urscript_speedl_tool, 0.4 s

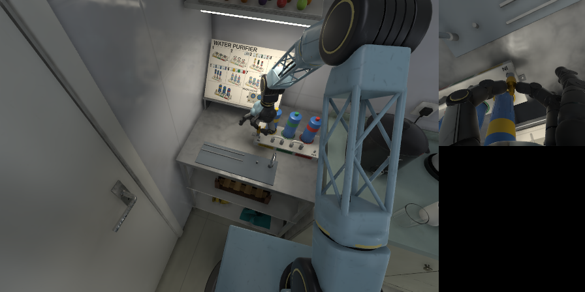R 202 773 669, -3 100 1, -72 -3 70, 14, tips 0 -21 158, 30 95 176, 0 17 160, -30 95 176. Base. Camera 1674, 0 81 59, 100 0 0

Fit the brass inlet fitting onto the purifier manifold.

speedl(in_tool([-0.015, -0.018, 0.010, -0.02, 0.00, 0.18]), a=5)
rq_move(255)
set_thumb([0.000, 0.000, 0.000])
set_index([0.000, 0.000, 0.000])
set_middle([0.000, 0.000, 0.000])
set_ring([0.000, 0.000, 0.000])
set_base([0.000, 0.000, 0.000])
